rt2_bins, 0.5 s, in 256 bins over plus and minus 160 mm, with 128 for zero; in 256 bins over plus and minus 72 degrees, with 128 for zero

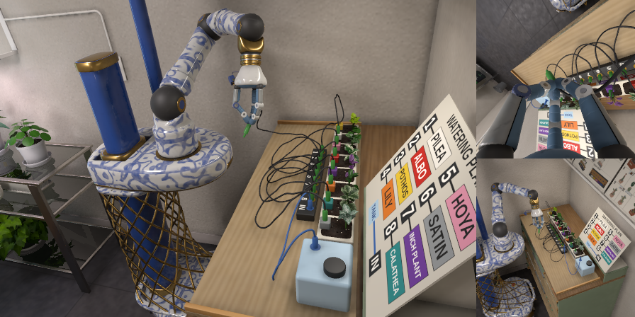R 347 -54 267, 1 -37 -93, 91 40 -15, 0, tips 0 -7 145, 8 2 148, -7 2 148. Base. Camera 619 -920 661, -31 81 -50, 95 29 -11

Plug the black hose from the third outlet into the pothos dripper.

0 137 203 128 136 114 81 254 128 128 128 128 128 128 128 128 128 128 128 128
